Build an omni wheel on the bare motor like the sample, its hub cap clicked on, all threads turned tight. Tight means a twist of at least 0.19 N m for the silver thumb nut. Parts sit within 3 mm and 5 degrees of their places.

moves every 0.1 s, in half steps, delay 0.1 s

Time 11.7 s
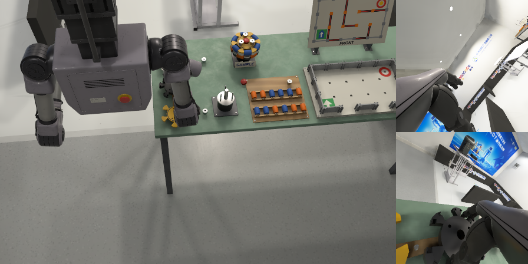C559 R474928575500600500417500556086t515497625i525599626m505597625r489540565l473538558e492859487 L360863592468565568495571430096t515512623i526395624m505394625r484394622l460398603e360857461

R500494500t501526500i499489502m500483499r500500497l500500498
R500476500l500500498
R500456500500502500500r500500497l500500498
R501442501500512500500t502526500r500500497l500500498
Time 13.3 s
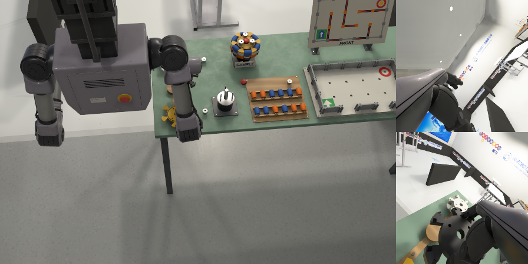C559 R487902570500600500475500597084t515499625i525599626m505597625r488543555l472540551e495855466 L360863592468566568495571430096t515512623i526395624m505394625r484394622l460398603e360857461

R537492485500540497500
R535492487501538499500
R537492485500540500500
R538492487499540499500
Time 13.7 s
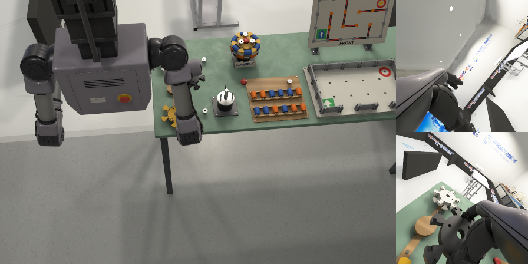C559 R495900567500600500503500600084t515499625i525599626m505597625r488543555l472540551e495853462 L360863592468566568495571430096t515512623i526395624m505394625r484394622l460398603e360857461

R535492487499540499500
R537492485500540500500
R538492484500540500500
R539492485500540497500
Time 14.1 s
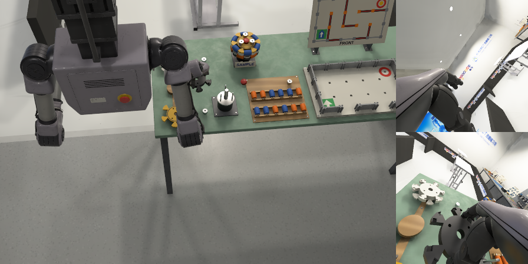C559 R503899564499600500532500595084t515499625i525599626m505597625r488543555l472540551e497852459 L360863592468565568495571430096t515512623i526395624m505394625r484394622l460398603e360857461

R537492488500538497500
R535492487500538500500
R537492485500540500500
R538492487499540499500
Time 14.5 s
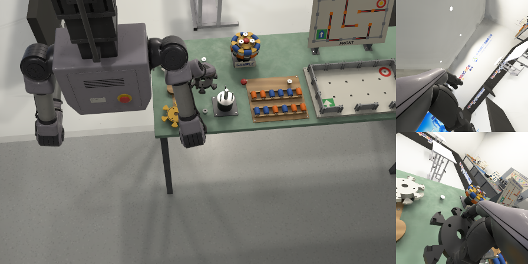C559 R511897561500600500557500582084t515499625i525599626m505597625r488543555l472540551e499851459 L360863592468565568495571430096t515512623i526395624m505394625r484394622l460398603e360857461

R538492487499538499500
R539490485500538500500
R541490484500540500500
R542492485499540499500
